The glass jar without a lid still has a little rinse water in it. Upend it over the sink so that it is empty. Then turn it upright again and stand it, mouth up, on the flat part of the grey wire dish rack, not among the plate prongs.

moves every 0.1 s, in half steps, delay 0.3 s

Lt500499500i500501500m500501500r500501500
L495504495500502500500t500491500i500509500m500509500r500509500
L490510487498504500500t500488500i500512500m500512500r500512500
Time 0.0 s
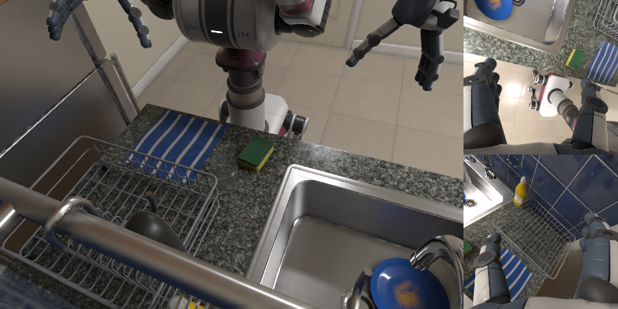C551 R434561376501553415414457472126t500425645i523574647m500574647r477574647e388531491 L568594378470593478405474519126t500576645i523426647m500426647r477426647e508541411

L478522475496512503500t500489500i500511500m500511500r500511500
L463536459492518503500t500498501i500500501m500500501r500500501
L450548449491524505500t500489502i500505501m500505501r500505501e486508500
L437554445489528506500t500500499i500502499m500502499r500502499e488504504
L429556448487532506500t500499499i500502499m500502499r500502499
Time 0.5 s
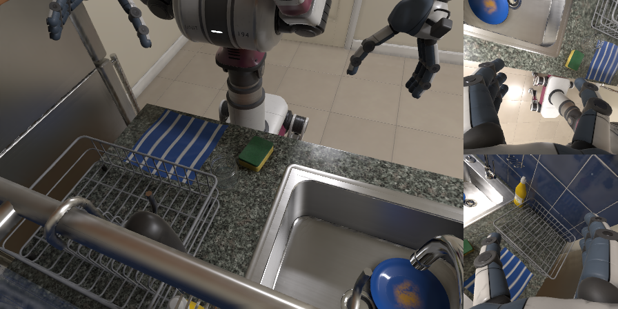C551 R434561376501553415414457472126t500425645i523574647m500574647r477574647e388531491 L564598374468592478407474526109t500564645i523438647m500438647r477438647e507542411

L424556453485532506500t500501499i500498499m500498499r500498499
L419556460483532507500t500489501i500505501m500505501r500505501e483506507
L414554466483532507500t500499499i500501500m500501500r500501500e497484523
L412550477481534507500t500494501i500505501m500505501r500505501e511466535
L409546485479534507500t500504498i500498499m500498499r500498499e515468532
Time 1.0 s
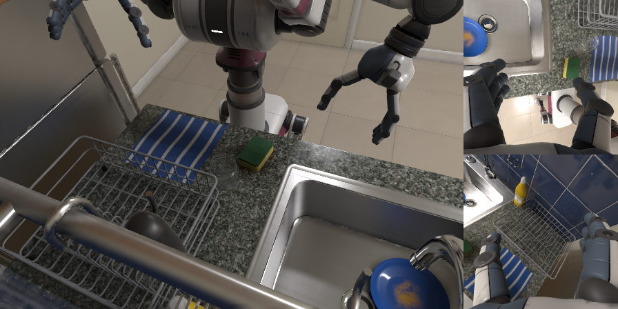C551 R434561376501553415414457472126t500425645i523574647m500574647r477574647e388531491 L547612361458588479419474552106t500563646i523439647m500439647r477439647e503545410

L406542494479532507500t500503499e511474531
L403540502479532507500t500504499e510474529
L401536513479530507500e510476529
L402532523479530507500e515474530
L405528530479528507500e522474527
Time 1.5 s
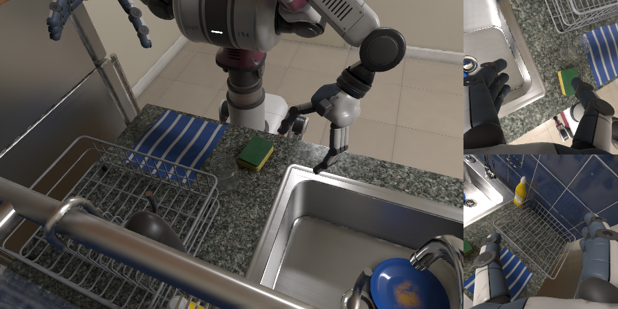C551 R434562376501553415414457472126t500425645i523574647m500574647r477574647e388531491 L522625356446581479440481578102t500560645i523441647m500441647r477441647e504539417

L408524534479526507500e516478526
L420518534482522505500e513482520
L436512530486516504500e517484516
L455508523490512503500e512490510
L472506516494508503500
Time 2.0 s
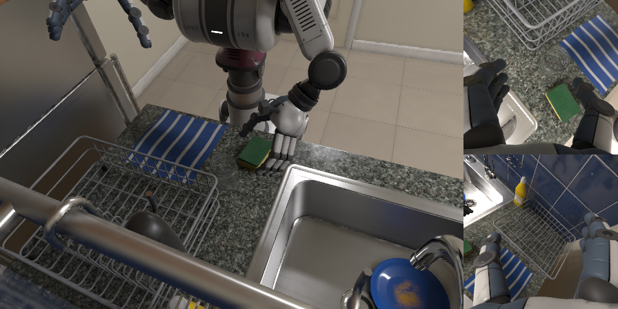C551 R434561376501553415414457472126t500425645i523574647m500574647r477574647e388531491 L499632362437575479461493592104t500561645i523440646m500440646r477440646e508534424

L485502508496504503500
hold
hold
hold
hold
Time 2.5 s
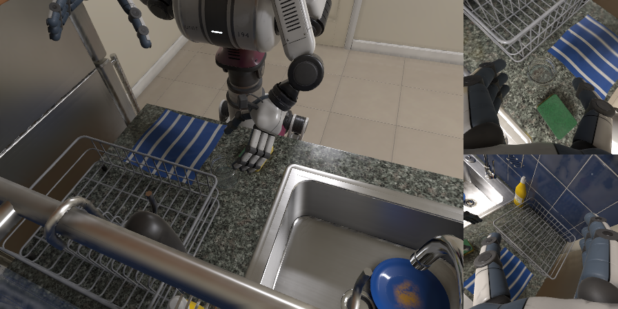C551 R434562376501553415414457472126t500425645i523574647m500574647r477574647e388531491 L488634367433571479471500596104t500561645i523440646m500440646r477440646e509532427

L496508499e503500493
L490518498e512502484
L481532495e516506471
L473546492t500494500i500505500m500505500r500505500
L471556492i500506500m500506500r500506500
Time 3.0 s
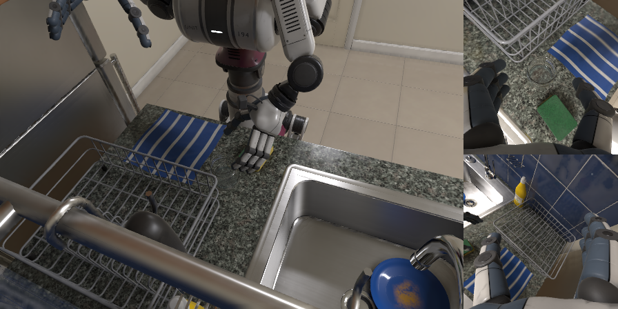C551 R434561376501553415414457472126t500425645i523574647m500574647r477574647e388531491 L487636367433571479471500596104t500561645i523440646m500440646r477440646e510532426

L473562494i500506500m500506500r500506500
L479556495i500506500m500506500r500506500
L487546496i500506500m500506500r500506500
L494530499t500499500
L496518501t500497500
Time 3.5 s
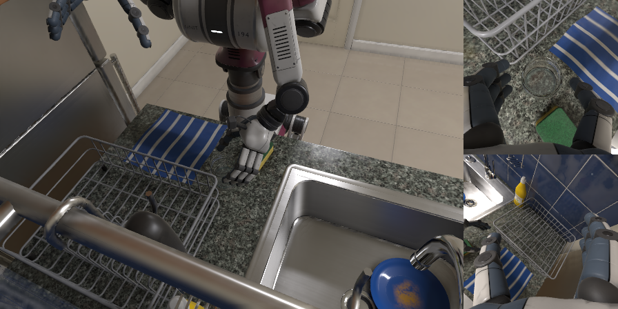C551 R434562376501553415414457472126t500425645i523574647m500574647r477574647e388531491 L480649365433571480471500596094t500556645i523445646m500445646r477445646e509537416

L498508500t500496500
Lt500495500
Lt500498500i500502500m500502500r500502500
Lt500493500i500506500m500506500r500506500
Lt500496500
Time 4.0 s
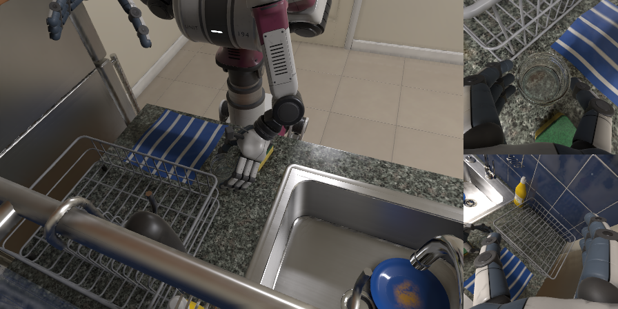C551 R434561376501553415414457472126t500425645i523574647m500574647r477574647e388531491 L479655365433571479471500596086t500554645i523450646m500450646r477450646e507542411

Lt500496500i500506500m500506500r500506500
Lt500497500i500505500m500505500r500505500
Li500505500m500505500r500505500
Lt500497500i500505500m500505500r500505500
Lt500501500i500505500m500501500r500505500
Li500505500r500505500
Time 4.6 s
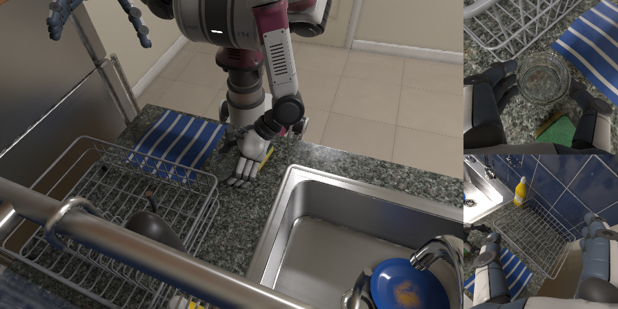C551 R434561376501553415414457472126t500425645i523574647m500574647r477574647e388531491 L479655365433571479471500596074t500548645i523457646m500457646r477457646e507542411

Li500505500r500500501
Li500505500
Li500505500r500499500
Li500505500
Lt500491500i500503500m500504500r500504499
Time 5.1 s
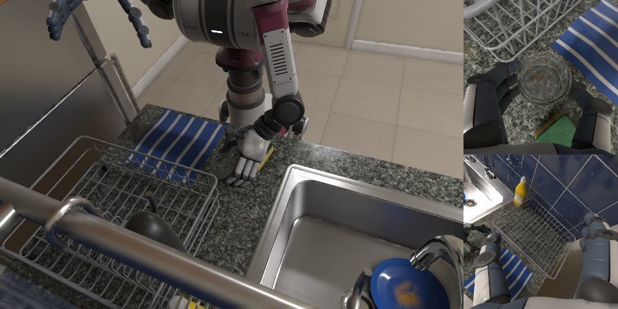C551 R434561376501553415414457472126t500425645i523574647m500574647r477574647e388531491 L479655365433571479471500596073t500549645i523464646m500459646r477462647e507542411

Lt500480498i500508499m500510499r500509499
Lt500469495i500513497m500515498r500515498
Lt500469494i500514497m500515498r500515498
Lt500469494i500517496m500517498r500516497
L500492500
